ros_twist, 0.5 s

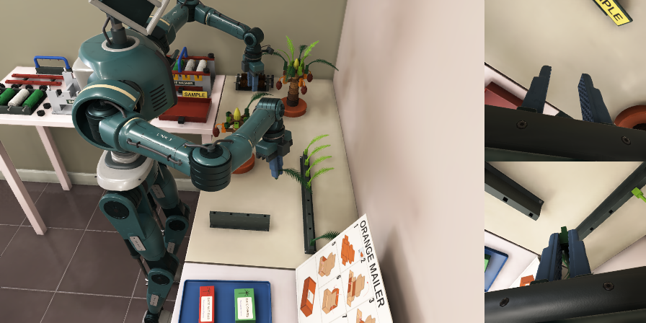R 478 -131 1039, 15 -13 -98, 63 78 0, 10. L 379 415 1011, 0 1 -100, 45 -89 -1, 35. Base. Camera 429 -978 1823, -5 75 -66, 100 7 0

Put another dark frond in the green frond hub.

right_twist: {linear: {x: -0.145, y: 0.120, z: 0.109}, angular: {x: -0.04, y: -0.03, z: -1.43}}
right_gripper: {position: 0.000}
left_twist: {linear: {x: 0.000, y: 0.000, z: 0.000}, angular: {x: 0.00, y: 0.00, z: 0.00}}
left_gripper: {position: 0.035}
cmd_vel: {linear: {x: 0.000, y: 0.000}, angular: {z: 0.000}}
